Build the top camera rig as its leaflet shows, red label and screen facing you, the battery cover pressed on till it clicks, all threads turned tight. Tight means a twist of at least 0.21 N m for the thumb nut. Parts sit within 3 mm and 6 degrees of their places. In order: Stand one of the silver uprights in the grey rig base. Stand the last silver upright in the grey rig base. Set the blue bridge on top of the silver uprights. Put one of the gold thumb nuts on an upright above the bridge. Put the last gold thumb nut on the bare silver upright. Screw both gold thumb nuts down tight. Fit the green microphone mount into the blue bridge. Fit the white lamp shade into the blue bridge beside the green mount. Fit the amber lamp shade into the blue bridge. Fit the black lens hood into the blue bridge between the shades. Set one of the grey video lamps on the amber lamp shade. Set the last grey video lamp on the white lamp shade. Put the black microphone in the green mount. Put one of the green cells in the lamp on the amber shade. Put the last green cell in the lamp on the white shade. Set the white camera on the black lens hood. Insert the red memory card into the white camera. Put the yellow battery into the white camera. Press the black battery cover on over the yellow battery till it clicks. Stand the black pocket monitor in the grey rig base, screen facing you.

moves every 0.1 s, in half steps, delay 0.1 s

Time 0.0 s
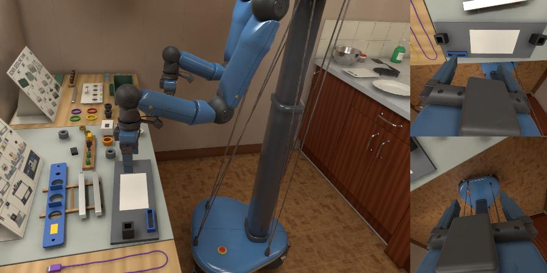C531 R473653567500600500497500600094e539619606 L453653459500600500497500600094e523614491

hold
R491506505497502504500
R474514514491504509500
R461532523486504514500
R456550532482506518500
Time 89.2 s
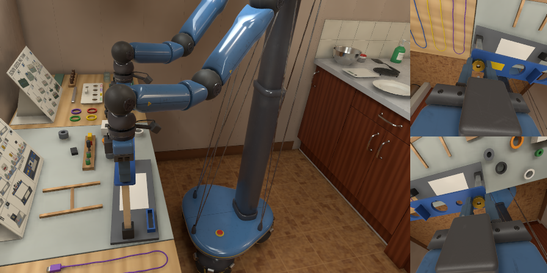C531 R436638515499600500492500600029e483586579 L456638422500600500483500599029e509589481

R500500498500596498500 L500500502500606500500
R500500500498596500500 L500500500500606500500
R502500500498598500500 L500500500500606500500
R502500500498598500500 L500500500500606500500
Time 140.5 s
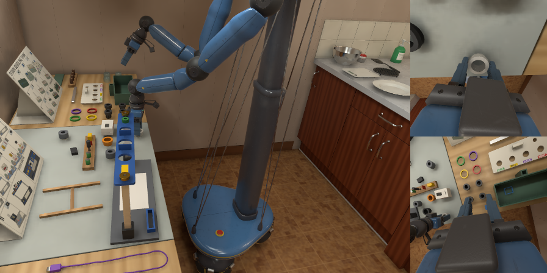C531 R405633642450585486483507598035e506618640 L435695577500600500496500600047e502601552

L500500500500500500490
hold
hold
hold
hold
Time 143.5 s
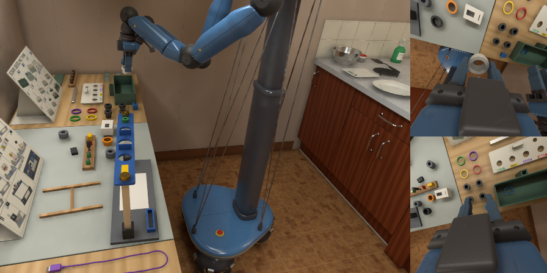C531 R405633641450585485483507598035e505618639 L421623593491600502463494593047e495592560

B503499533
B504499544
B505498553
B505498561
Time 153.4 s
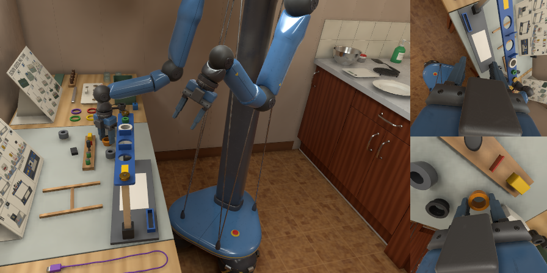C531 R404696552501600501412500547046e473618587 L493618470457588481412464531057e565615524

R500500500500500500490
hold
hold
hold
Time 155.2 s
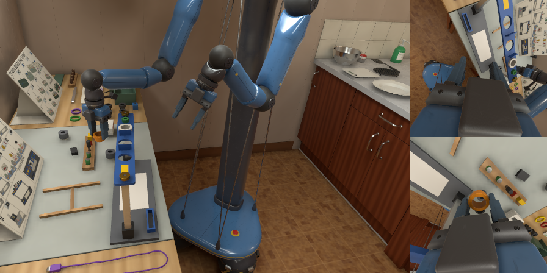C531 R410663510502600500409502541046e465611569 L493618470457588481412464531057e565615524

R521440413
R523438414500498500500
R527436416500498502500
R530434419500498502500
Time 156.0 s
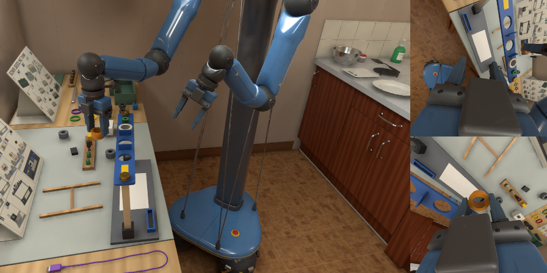C531 R423635474500600501407499538046e461595543 L493618469457588481412464531057e565615524

R557446426500496500500
R563456427500494500500
R572474430500494500500
R577496438498494500500
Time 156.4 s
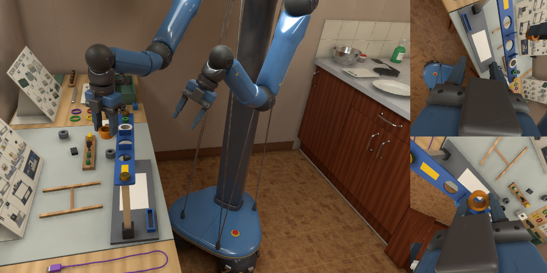C531 R438624455499600501406499534046e466582528 L493618469457588481412464531057e565615524

R568520453498494498500
R552536467
R532540482500498498500
R513536492500498498500
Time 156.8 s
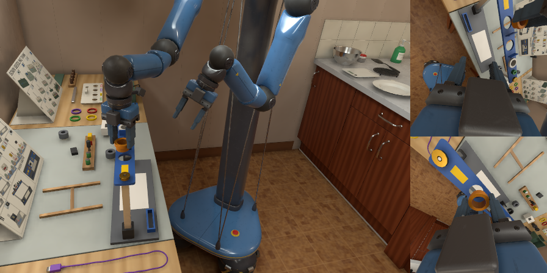C531 R450631447500600501405500531046e472579523 L493618469457588481412463531057e565615524

R504520497
hold
hold
hold
hold
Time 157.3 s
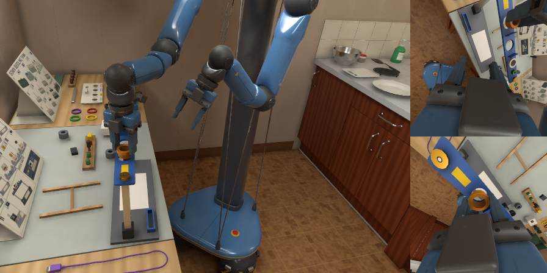C531 R451634447501600501405500531046e472579523 L493618469457588481412464531057e565615524

hold
hold
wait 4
R500504502
R498506502
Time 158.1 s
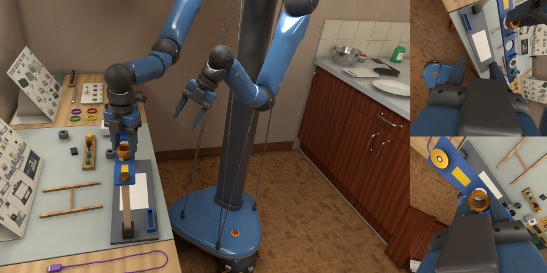C531 R451634447501600501405500531046e472579524 L493618469457588481412464531057e565615524

R498508502
R500510500
R500512500
R500514500
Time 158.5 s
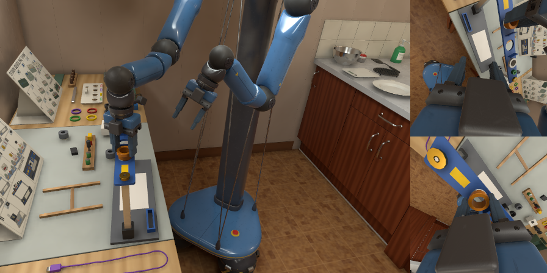C531 R451636447501600501405500531046e472579524 L493618469457588481412464531057e565615524

R500518502
R500520502
R500512500
hold
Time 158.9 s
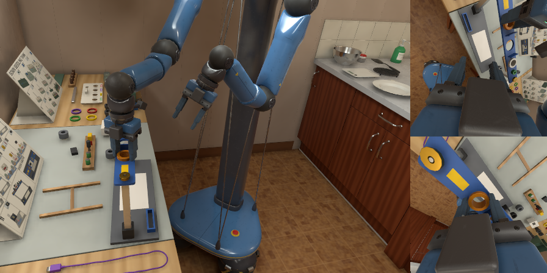C531 R451640447501600501405500531046e472579524 L493618470457588481412464531057e565615524

R500502500
hold
R500502500500500500511
hold
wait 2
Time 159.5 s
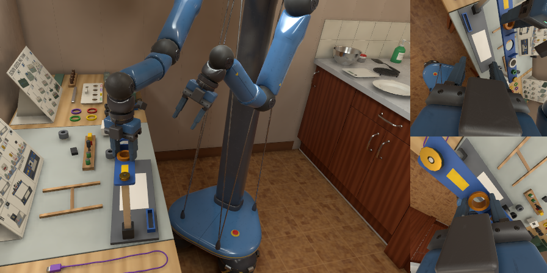C531 R451640447501600501405500531057e472579524 L493618470457588481412464531057e565615524

hold
hold
R496464503
R489432509498500500513
R463436529494504503500
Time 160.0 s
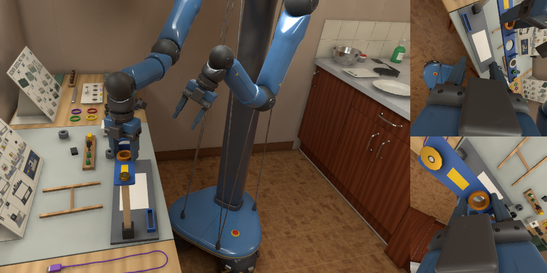C531 R450634448501600501405500531057e471580525 L493618469457588481412464531057e565615524

R436460553494508503500
R424484570492508503500
R423502577493510505500
R428512582495512505500
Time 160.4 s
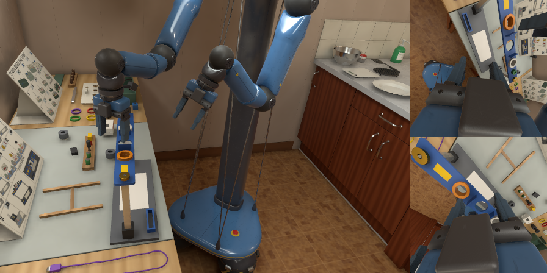C531 R437628459498600495407500536070e466591536 L493618469457588481412463531057e565615524

R434514583495510505500
R443518586497510504500
R447520588497512504500
R449524591497514504500
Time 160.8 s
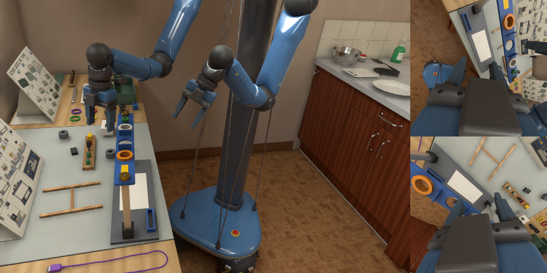C531 R423631478494599491410499543070e464602550 L493618469457588481412463531057e565615524

R454526595497514504500
R460528594499514504500
R466530595498514502500
R472536594498514502500
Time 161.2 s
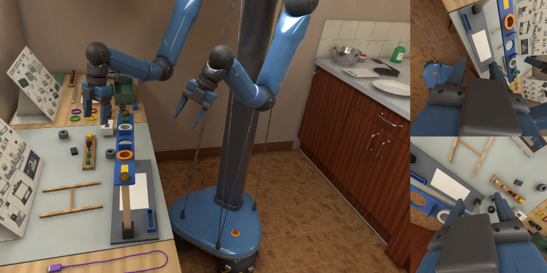C531 R413637498490599489415497553070e465610564 L493618470457588481412463531057e565615524

R478542594500516502500
R490548592500516500500
R499556589500514500500
R512566579498512500500
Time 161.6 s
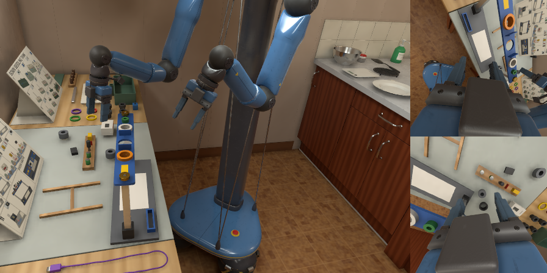C531 R409647519489599489422498562070e472616578 L493618469457588481412463531057e565615524

R523572570498512500500
R536578560498508500500
R545580549498504500500
R551582538
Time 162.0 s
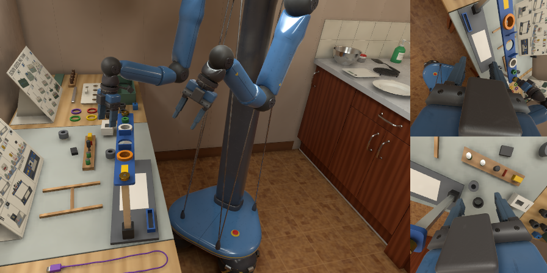C531 R414661532488599489426499567070e482619588 L493618470457588481412464531057e565615524

R552580529500502500500
R544572525498502500500
R535564518
R524550511
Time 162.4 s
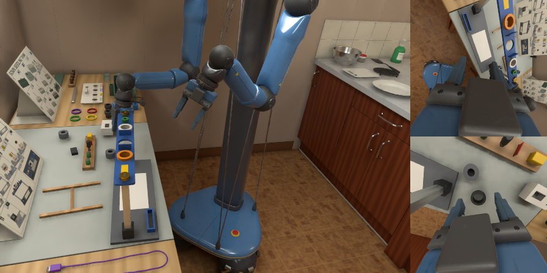C531 R425680540488598488427500569070e494620598 L493618469457588481412464531057e565615524

R513538506
R504520501
hold
hold
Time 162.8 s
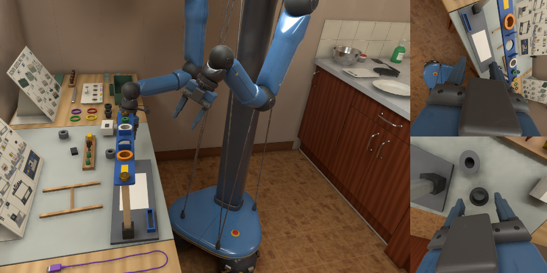C531 R427687541488598487427500569070e495620599 L493618469457588481412464531057e565615524

hold
hold
hold
R500500500
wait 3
R500516500500498500500
R500534500
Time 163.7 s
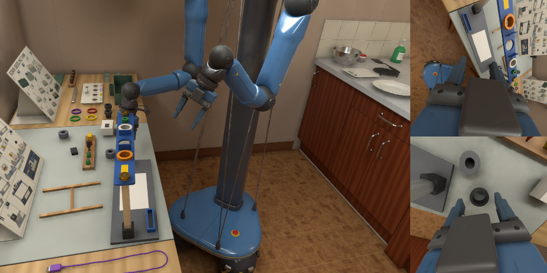C531 R427688541488598487427500569070e495620599 L493618469457588481412464531057e565615524

R500536500
R500528500
R500516500
hold
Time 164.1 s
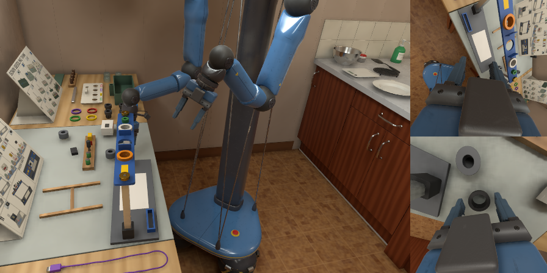C531 R427695541488598487427500568070e494620598 L493618469457588481412464531057e565615524

hold
R500498502500500500460
R500498502500500500460
R500500500500500500460
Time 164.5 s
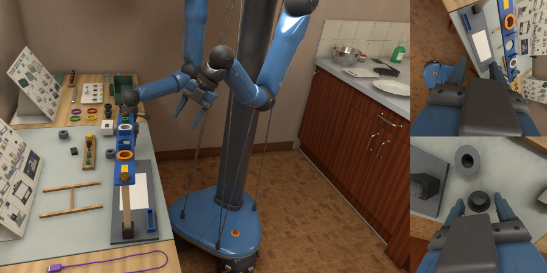C531 R427695541488598487427500568070e494620598 L493618470457588481412464531057e565615524

hold
R500500500500500500460
R500498500500500500460
R500498500500500500490
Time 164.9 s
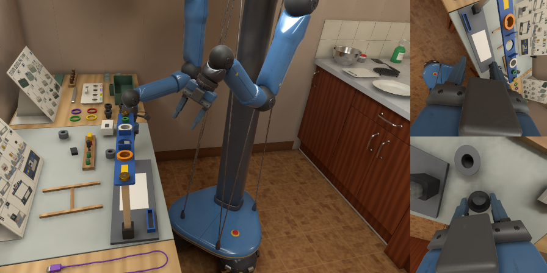C531 R427695541488598487427500568051e494620598 L493618469457588481412464531057e565615524

R500500500500500500490
R500500500500500500490
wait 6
R500470500 L529506492498498498500
R500438500498500500500 L558516484495496495500
R504412497496500501500 L577530484493494493500
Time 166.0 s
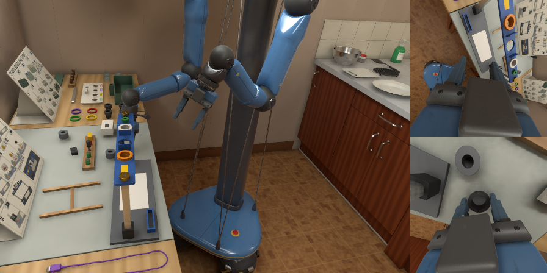C531 R427690541488598487427500568051e495620599 L497619468458588479411465530057e568617525

R505398493494500501500 L583544489495494491500
R507392493492498503500 L580546496495496491500
R507392493492496503500 L568542499497496490500
R511392491490496503500 L549530506499498492500
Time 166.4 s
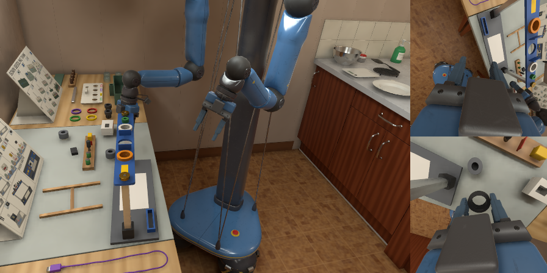C531 R428668540486597482426502567051e497620601 L514628466464590475408472529057e578619534

R515392488490496503500 L531518508499500494500
R518394484491492505500 L515508506
R519394475491490507500 L506502501500500498500
R521398461491490509500
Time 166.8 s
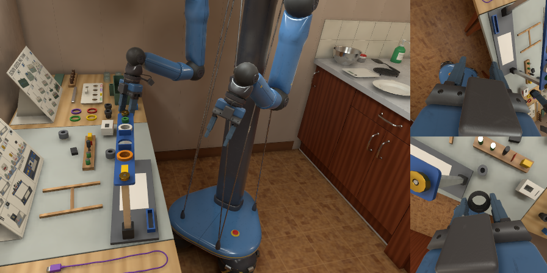C531 R432645537483595474423504563051e496620600 L520632468468591474407475528057e581620537

R521406447489488509500
R517422427491486507500
R515436411493486507500 L498500500
R515454399495486505500
